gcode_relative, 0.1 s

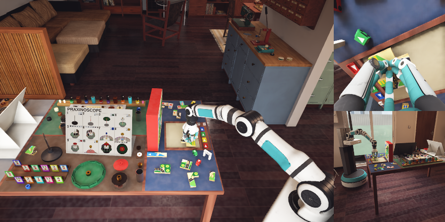R 767 -152 825, 0 0 -100, 83 -56 0, 6, tips 0 -11 146, 10 -3 146, 7 9 146, -7 9 146, -10 -4 146. Base. Camera 156 749 1880, 54 -59 -60, -73 -68 2

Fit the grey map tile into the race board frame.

G91 G1 X0.3 Y0.6 Z-3.2 A-0.1 B0.1 C-0.1 S0.0
